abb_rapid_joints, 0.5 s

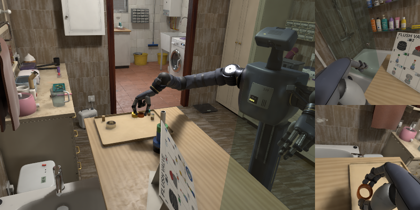R joints 52 56 -38 102 42 -81 81, 628 -357 156, 29 30 -91, 72 -70 0, 30, tips 15 24 124, 24 69 125, 6 69 125, -10 41 57, -22 41 51. L joints 87 81 -64 125 59 -73 83, 529 341 291, 41 -26 -88, -83 -51 -23, 96, tips 15 13 123, 24 -105 124, 6 -106 125, -10 -40 66, -21 -39 59. Torso joints 672. Base. Camera 1275 635 727, -55 -73 -40, -81 59 4
T_ROB_R: MoveAbsJ [52.2,56.3,-37.7,101.7,41.8,-81.0,81.3], vmax, fine, tool0;
T_ROB_R: g_MoveTo 30.1;
T_ROB_R: Set_thumb [14.7,24.2,124.5];
T_ROB_R: Set_index [23.7,69.3,125.5];
T_ROB_R: Set_middle [5.8,69.4,125.3];
T_ROB_R: Set_ring [-10.2,41.2,56.8];
T_ROB_R: Set_little [-21.7,41.4,51.3];
T_ROB_L: MoveAbsJ [86.8,80.8,-64.2,124.8,59.2,-72.9,82.9], vmax, fine, tool0;
T_ROB_L: g_MoveTo 96.0;
T_ROB_L: Set_thumb [15.0,12.5,122.8];
T_ROB_L: Set_index [24.1,-105.5,124.4];
T_ROB_L: Set_middle [6.3,-106.1,125.4];
T_ROB_L: Set_ring [-9.7,-40.4,65.9];
T_ROB_L: Set_little [-21.1,-39.3,59.2];
Set_torso [672.4];
Set_base [0.0,0.0,0.0];

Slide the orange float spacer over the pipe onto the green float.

T_ROB_R: MoveAbsJ [65.3,49.0,-39.1,106.4,45.7,-96.2,82.1], vmax, fine, tool0;
T_ROB_R: g_MoveTo 15.1;
T_ROB_R: Set_thumb [15.3,36.0,122.1];
T_ROB_R: Set_index [22.9,63.6,124.3];
T_ROB_R: Set_middle [5.6,63.7,123.9];
T_ROB_R: Set_ring [-10.3,42.3,56.3];
T_ROB_R: Set_little [-21.2,40.8,51.4];
T_ROB_L: MoveAbsJ [87.0,80.7,-64.1,124.7,59.4,-73.0,82.7], vmax, fine, tool0;
T_ROB_L: Set_thumb [15.0,12.7,123.2];
T_ROB_L: Set_index [24.0,-105.4,124.9];
T_ROB_L: Set_ring [-9.8,-40.6,65.1];
T_ROB_L: Set_little [-20.8,-39.4,59.3];
Set_torso [671.0];
